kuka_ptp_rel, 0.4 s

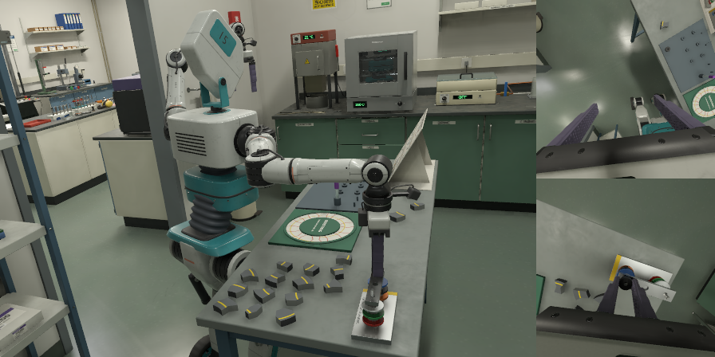R joints 89 139 -87 70 -89 94 -13, -83 -740 933, 0 2 -100, -83 -56 -1, 28. L joints 157 24 -137 67 -35 107 -154, 437 243 1277, 0 0 -100, 0 -100 0, 128. Torso joints 347. Base. Camera -918 -1236 1519, 66 67 -32, 69 -72 -10

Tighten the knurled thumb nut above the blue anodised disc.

R: PTP_REL {A1 -0.07, A2 0.18, A3 0.24, A4 0.59, A5 -0.43, A6 0.26, A7 24.39}
R: GRIP(18.2)
L: PTP_REL {A1 0.02, A2 -0.07, A3 0.02, A4 -0.29, A5 0.02, A6 0.22, A7 -0.10}
SET_torso({t1 -1.3})
